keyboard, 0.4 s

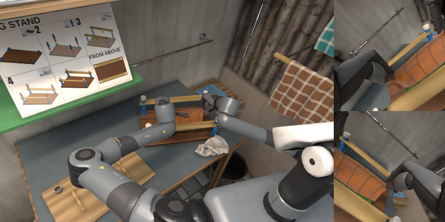R 237 759 784, -7 96 27, -26 -28 93, 0, tips 15 47 123, 24 54 126, 6 53 127, -13 48 121. L 36 761 743, -2 96 27, 9 27 -96, 0, tips 16 -40 124, 24 -51 125, 6 -49 125, -13 -48 121. Base. Camera 1730, 5 71 70, 100 -7 0

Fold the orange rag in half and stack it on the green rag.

R> a2 f13 s2 i1 j1 L> d2 f13 s1 i1
